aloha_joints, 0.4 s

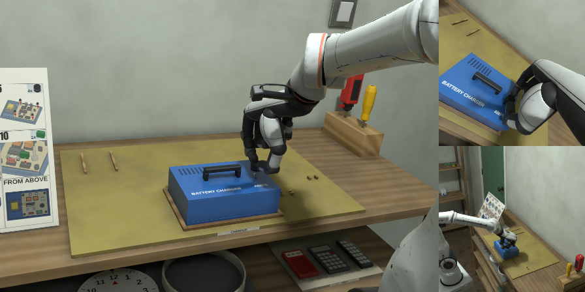R joints 23 -17 127 4 39 -32, 502 -133 915, 0 0 -100, 98 -18 0, 6, tips 25 47 154, 25 84 156, 9 64 89, -14 60 80, -31 60 72. Torso joints 346. Base. Camera -108 389 1310, 75 -52 -41, -53 -84 9
[0.401, -0.290, 2.224, 0.063, 0.682, -0.557, 0.05, 0.025, 0.047, 0.154, 0.025, 0.084, 0.156, 0.009, 0.064, 0.089, -0.014, 0.060, 0.080, -0.031, 0.060, 0.072, 0.346, 0.000, 0.000, 0.000]

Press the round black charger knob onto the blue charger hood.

[0.398, -0.294, 2.248, 0.072, 0.648, -0.542, 0.00, 0.025, 0.054, 0.151, 0.026, 0.076, 0.153, 0.009, 0.064, 0.090, -0.014, 0.060, 0.079, -0.031, 0.060, 0.072, 0.346, 0.000, 0.000, 0.000]
